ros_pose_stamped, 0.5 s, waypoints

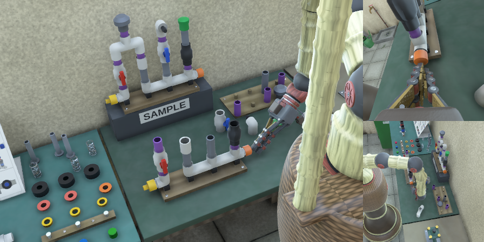R 445 43 39, -20 76 -62, 97 5 -26, 0. Base. Camera -492 565 1087, 73 -21 -65, -34 -94 -9
pose: {position: {x: 0.4445, y: 0.0432, z: 0.0394}, orientation: {x: -0.660, y: -0.613, z: -0.204, w: 0.384}}
gripper: {position: 0.0000}
base: {forward: 0.0000, left: 0.0000, turn_left: 0.000}

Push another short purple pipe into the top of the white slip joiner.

pose: {position: {x: 0.4891, y: 0.0031, z: 0.0967}, orientation: {x: -0.719, y: -0.621, z: -0.137, w: 0.280}}
gripper: {position: 0.0433}
base: {forward: 0.0001, left: 0.0003, turn_left: 0.000}
